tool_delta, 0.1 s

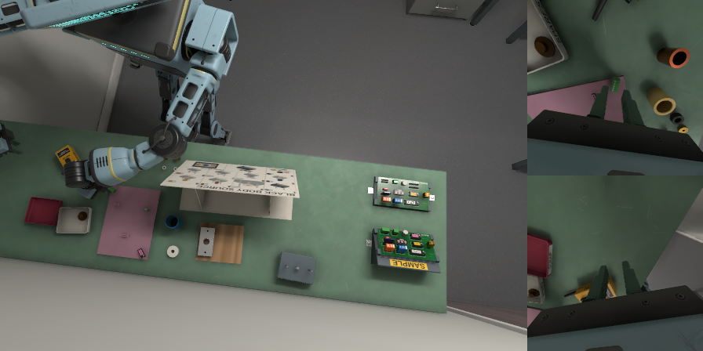R -910 1182 383, -1 100 1, -44 -1 90, 26. L -588 1235 242, 0 100 0, 53 0 85, 25. Base. Camera 1302, 0 97 23, 100 0 0

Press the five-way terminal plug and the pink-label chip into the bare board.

R500500500500500502500 L501499503500500500500 B500500500
